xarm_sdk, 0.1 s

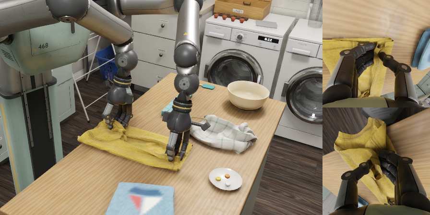R 351 57 39, -1 -22 -97, 7 97 -22, 11, tips 0 -15 145, 23 13 147, 0 14 146, -23 13 147. L 598 80 27, 10 -29 -95, 31 -90 31, 10, tips 0 15 145, 23 -13 146, 0 -13 147, -23 -13 147. Base. Camera 1120 -639 708, -55 67 -50, 75 65 6
right.set_servo_cartesian([351.4, 57.1, 38.7, -167.1, 0.3, 176.2])
right.set_gripper_position(72)
right.move_thumb(0.0, -14.8, 144.9)
right.move_index(23.0, 13.2, 146.6)
right.move_middle(0.0, 13.5, 146.4)
right.move_ring(-23.0, 13.3, 146.6)
left.set_servo_cartesian([597.9, 80.4, 27.5, 161.9, -0.1, 19.1])
left.set_gripper_position(69)
left.move_thumb(0.0, 14.8, 145.0)
left.move_index(23.0, -13.0, 146.4)
left.move_middle(0.0, -13.1, 146.7)
left.move_ring(-23.0, -12.9, 146.8)
base.move(0.0, 0.0, 0.0)

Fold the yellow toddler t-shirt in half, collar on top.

right.set_servo_cartesian([352.1, 59.6, 38.3, -169.6, -0.2, 176.2])
right.set_gripper_position(103)
right.move_thumb(0.0, -17.2, 144.7)
right.move_index(23.0, 16.3, 146.6)
right.move_middle(0.0, 15.3, 146.4)
right.move_ring(-23.0, 16.4, 146.6)
left.set_servo_cartesian([597.2, 83.4, 27.3, 165.6, 0.1, 19.0])
left.set_gripper_position(95)
left.move_thumb(0.0, 17.5, 145.0)
left.move_index(23.0, -16.1, 146.4)
left.move_middle(0.0, -15.8, 146.5)
left.move_ring(-23.0, -16.1, 146.8)
base.move(0.0, 0.1, 0.0)
